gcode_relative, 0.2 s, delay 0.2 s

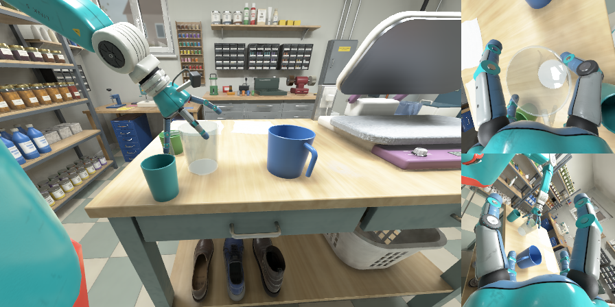R 395 -53 1239, -35 93 -7, 93 36 10, 126, tips 0 -73 123, 72 0 123, 0 72 123, -72 0 123. L 380 393 1025, 54 -21 -82, -35 -94 1, 101, tips 0 51 124, 73 0 123, 0 -63 125, -100 0 105. Camera 144 61 1159, 66 59 -46, 67 -74 0

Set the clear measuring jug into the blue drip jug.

T2 G91 G1 X-0.2 Y0.1 Z28.4 A0.4 B-0.3 C-0.5 S85.9
